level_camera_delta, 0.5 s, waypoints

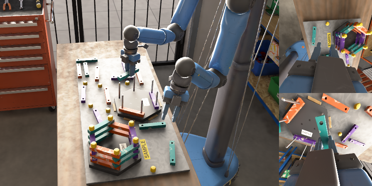R -8 975 1402, 0 100 0, -69 0 72, 21. L 156 905 996, -20 96 -21, -98 -19 7, 32. Base. Camera 2020, 3 62 78, 100 -4 0

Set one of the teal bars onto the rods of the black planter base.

R494509490500505500479 L500500500500499500500 B500500500
